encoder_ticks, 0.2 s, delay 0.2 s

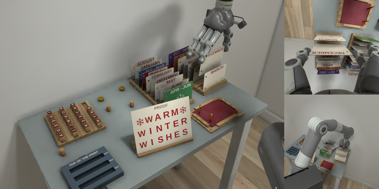R joints 72 26 -6 96 -12 71 -142, 213 -527 168, 7 5 -100, 75 66 9, 133, tips 0 -80 176, 30 112 167, 0 77 178, -30 112 167. Torso joints 699. Base. Camera 445 464 692, 5 -80 -60, -100 -4 -2
2863,2341,1984,3142,1912,2860,436,133,0,-80,176,30,112,167,0,77,178,-30,112,167,699,0,0,2048

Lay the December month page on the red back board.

2827,2258,1976,3190,1852,2946,465,118,0,-78,177,30,112,167,0,73,179,-30,112,167,699,0,0,2048
